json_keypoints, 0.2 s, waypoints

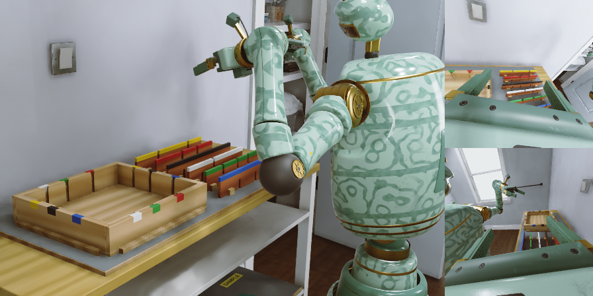R 431 -81 375, -17 98 -7, 98 17 10, 110. L 363 357 371, 86 -37 -36, -36 -93 7, 110. Base. Camera -426 1535 556, 53 -81 -27, -83 -55 3
{"right": {"points": [450.7, -198.7, 383.5, 366.9, -92.0, 368.5, 494.2, -69.4, 381.7]}, "left": {"points": [260.1, 400.7, 413.4, 339.5, 296.6, 375.2, 387.0, 417.3, 366.0]}, "base": [0.0, 0.0, 0.000]}

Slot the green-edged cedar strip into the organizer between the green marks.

{"left": {"points": [302.6, 388.0, 391.8, 360.2, 273.6, 344.8, 427.2, 384.7, 336.4]}, "base": [-0.1, 0.0, 0.000]}
